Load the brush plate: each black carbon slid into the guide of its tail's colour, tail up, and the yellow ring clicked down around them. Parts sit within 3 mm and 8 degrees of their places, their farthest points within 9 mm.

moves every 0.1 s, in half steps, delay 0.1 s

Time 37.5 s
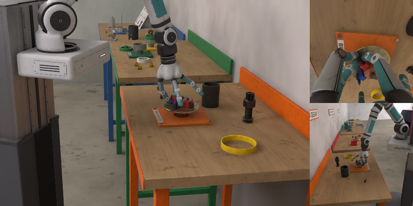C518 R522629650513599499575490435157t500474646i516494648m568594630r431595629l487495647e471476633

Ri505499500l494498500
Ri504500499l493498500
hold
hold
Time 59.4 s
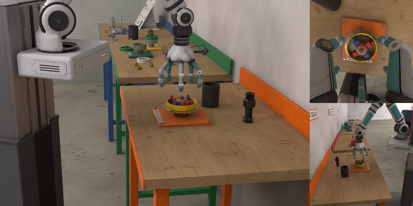C518 R528608644500600501438501421130t500427647i569478647m543559647r457559647l431478647e464470625

R465474490
R478488493
hold
hold
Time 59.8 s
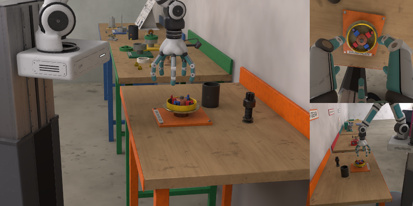C518 R521603642500600500438501421130t500427647i569478647m543559647r457559647l431478647e455465622

hold
hold
hold
hold
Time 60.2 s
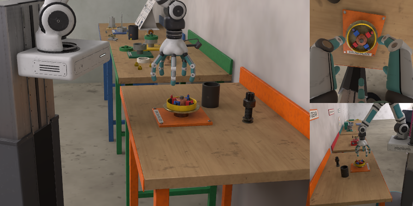C518 R521603642500600500438500421130t500427647i569478647m543559647r457559647l431478647e455465622

hold
hold
hold
hold
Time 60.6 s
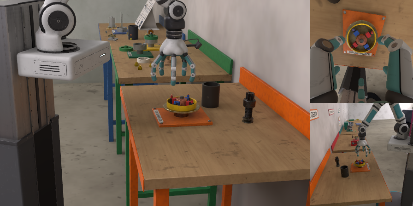C518 R522603642500600500438500421130t500427647i569478647m543559647r457559647l431478647e455465622

done
